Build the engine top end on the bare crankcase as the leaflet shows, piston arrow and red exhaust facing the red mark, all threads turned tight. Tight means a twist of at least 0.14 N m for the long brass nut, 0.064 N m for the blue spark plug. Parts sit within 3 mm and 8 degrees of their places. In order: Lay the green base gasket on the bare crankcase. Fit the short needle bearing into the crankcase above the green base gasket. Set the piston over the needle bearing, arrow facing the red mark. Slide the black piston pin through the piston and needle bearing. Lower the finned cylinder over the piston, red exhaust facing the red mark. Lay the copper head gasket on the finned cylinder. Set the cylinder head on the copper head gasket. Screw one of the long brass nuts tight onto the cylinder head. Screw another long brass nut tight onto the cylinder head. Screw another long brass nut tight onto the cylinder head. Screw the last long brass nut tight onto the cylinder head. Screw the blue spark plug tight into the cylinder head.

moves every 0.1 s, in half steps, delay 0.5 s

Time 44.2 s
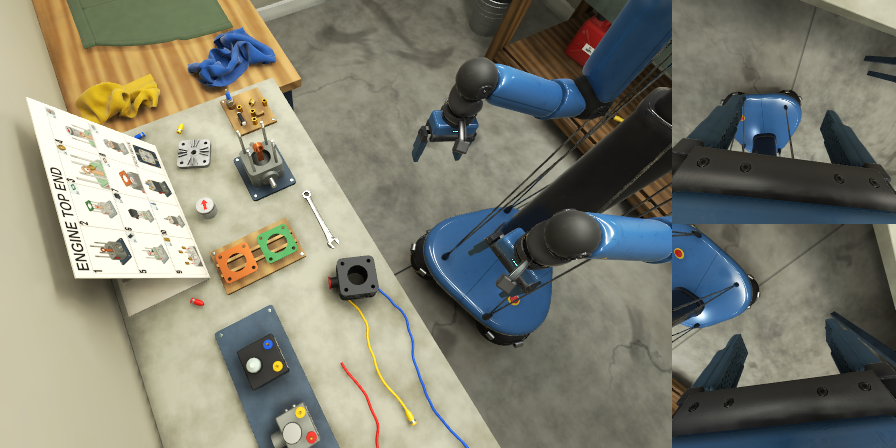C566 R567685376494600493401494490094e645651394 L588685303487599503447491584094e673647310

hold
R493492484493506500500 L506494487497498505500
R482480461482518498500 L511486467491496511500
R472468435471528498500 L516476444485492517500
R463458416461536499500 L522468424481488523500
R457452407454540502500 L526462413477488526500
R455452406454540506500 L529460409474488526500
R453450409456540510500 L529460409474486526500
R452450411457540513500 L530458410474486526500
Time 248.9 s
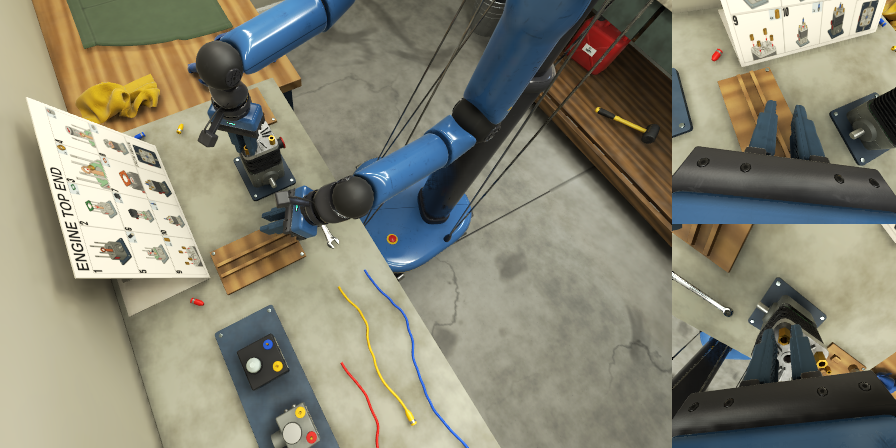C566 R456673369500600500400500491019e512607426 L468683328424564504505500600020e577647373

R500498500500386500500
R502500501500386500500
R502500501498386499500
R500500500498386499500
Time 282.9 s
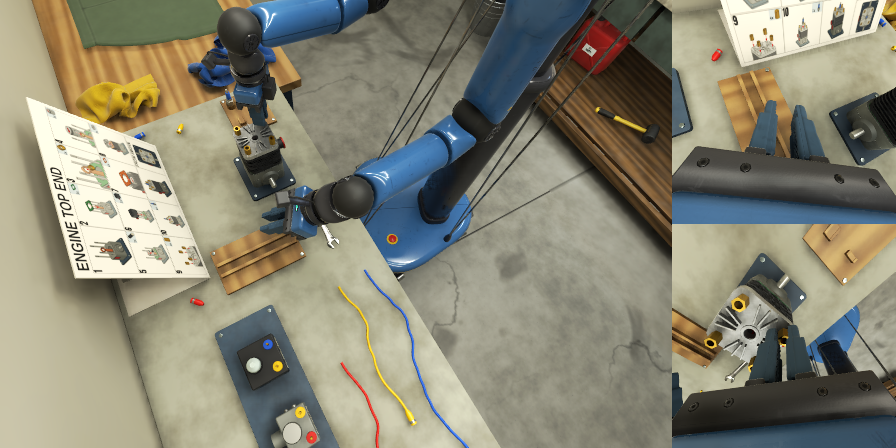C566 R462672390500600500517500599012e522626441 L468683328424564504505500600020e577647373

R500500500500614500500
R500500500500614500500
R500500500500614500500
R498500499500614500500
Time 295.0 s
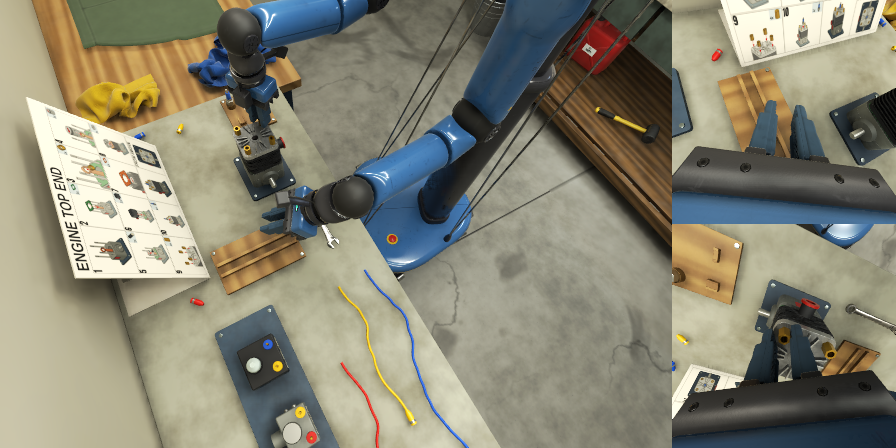C566 R462673390500600500596500471019e522626441 L468683328424564504505500600020e577647373

R502498501500386500500
R502500501499394502500
R500500500499434502500
R500500500500476500500
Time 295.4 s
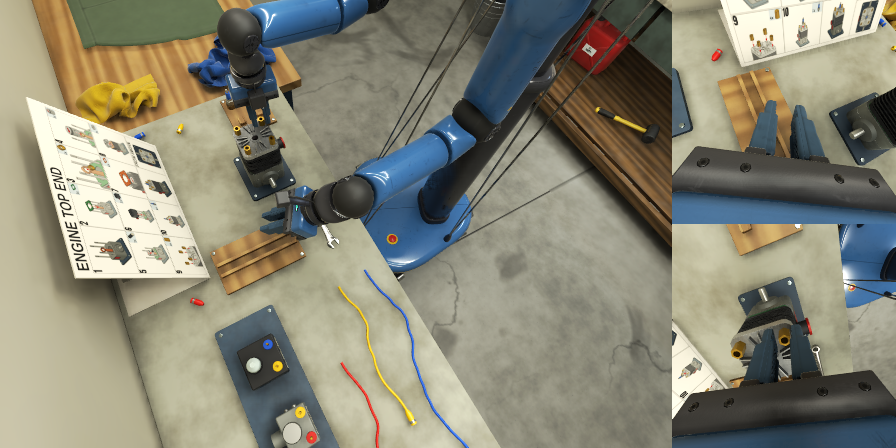C566 R462673390500600500584500554019e522626441 L468683328424564504505500600020e577647373

hold
hold
R500500500500502500488
hold
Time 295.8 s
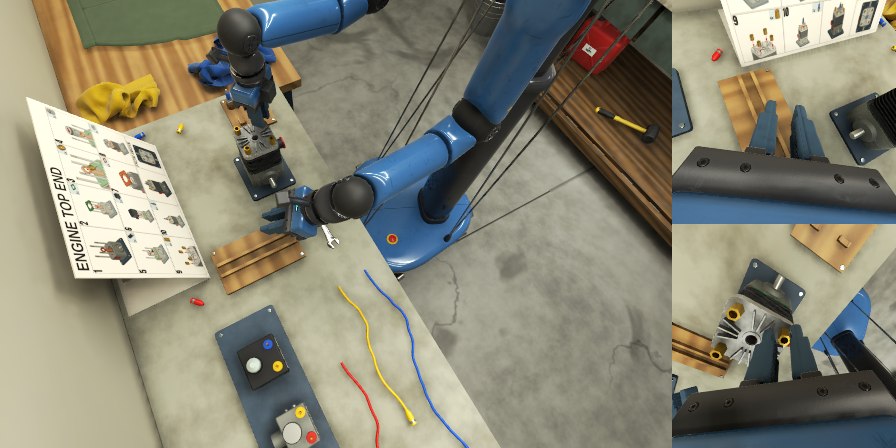C566 R462673390500600500517500599019e522626441 L468683328424564504505500600020e577647373

hold
hold
hold
hold
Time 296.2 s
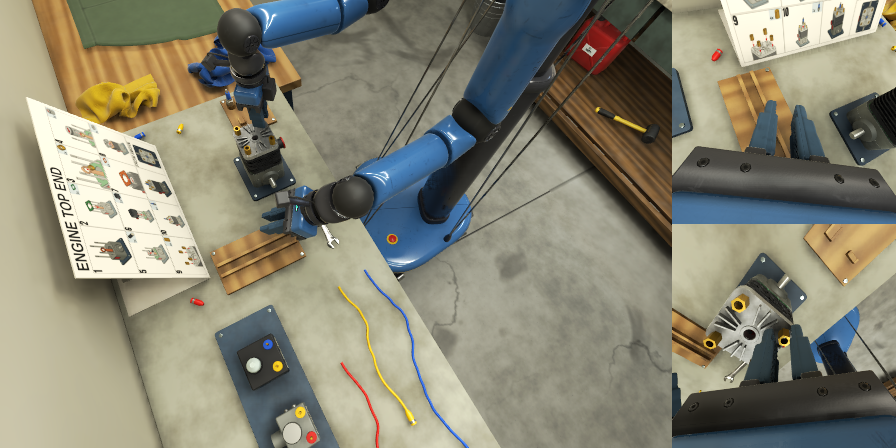C566 R462673390500600500516500599019e522626441 L468683328424564504505500600020e577647373

R500498500500508500500
R500498500500546500495
R500498500500586500500
R500498500500604500500
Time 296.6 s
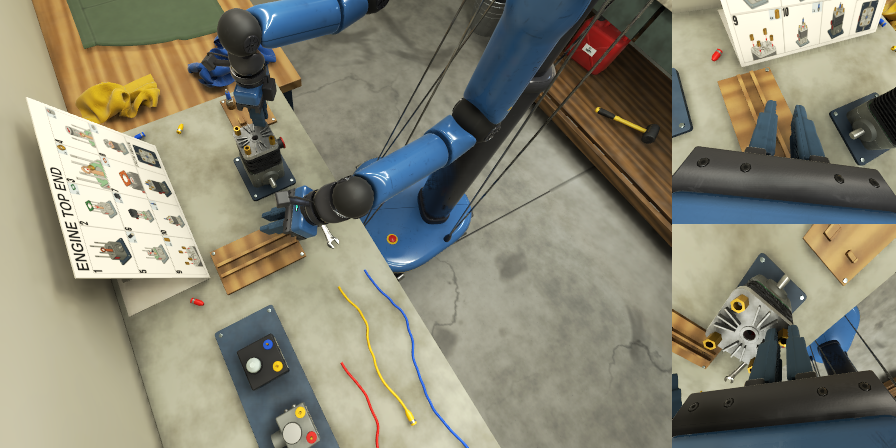C566 R462673390500600500516500599012e522626441 L468683328424564504505500600020e577647373

R500498500500608500500
R501498498500608500500
R501498498500608500500
R501498498500608500500
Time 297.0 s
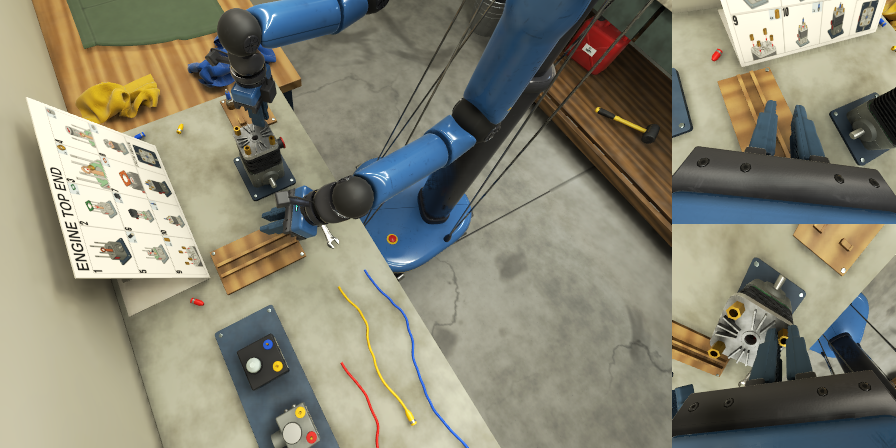C566 R462673390500600500557500582012e522626441 L468683328424564504505500600020e577647373

R498498499500608500500
R498498499500608500500
R498498499500610500500
R498498499500608500500
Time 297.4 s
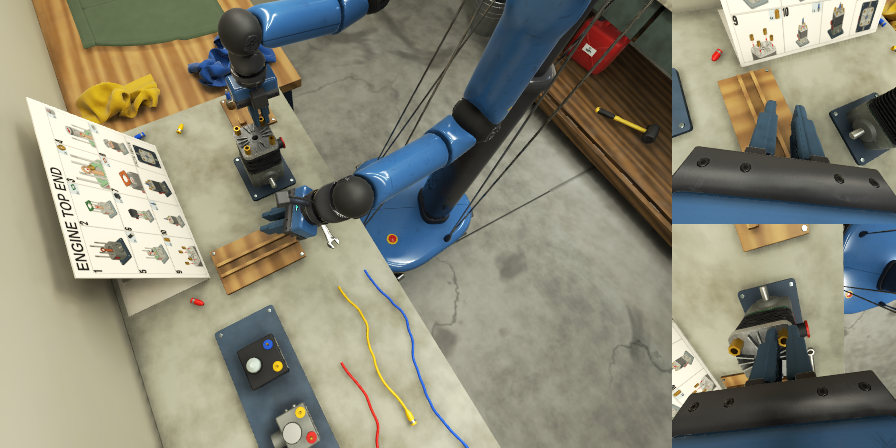C566 R462673390500600500597500524012e522626442 L468683328424564504505500600020e577647373

R498498499500608500500
R498498499500608500500
R498498499500610500500
R498498499500608500500
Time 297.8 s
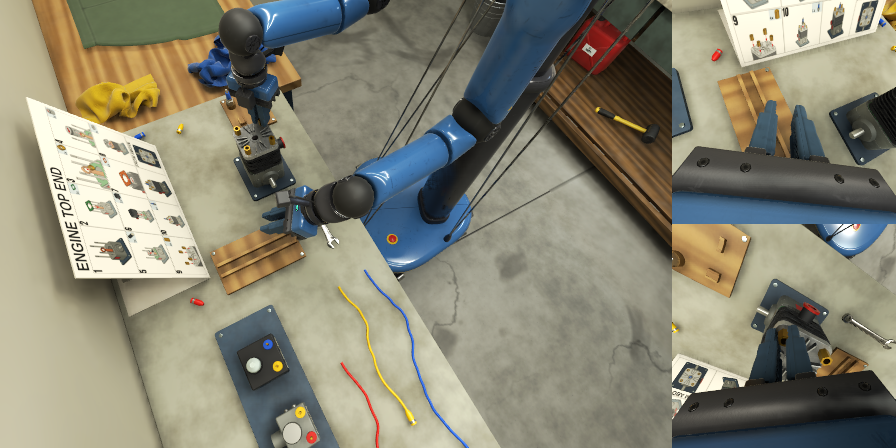C566 R463673390500600500577500436012e522626442 L468683328424564504505500600020e577647373

R497498501500608500500
R497498501500610500500
R497498501500610500500
R497498501500610500500
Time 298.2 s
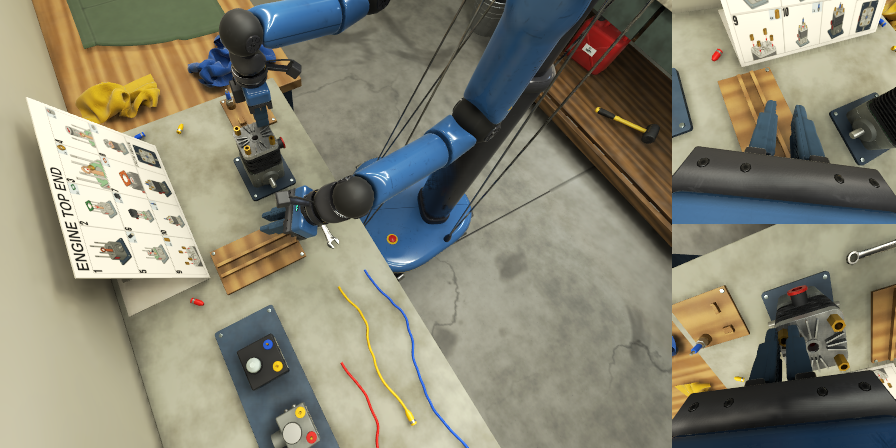C566 R463673390500600500505500400012e522626441 L468683328424564504505500600020e577647373

R500498500500604500500
R501498498500564500500
R501500498500524500500
hold
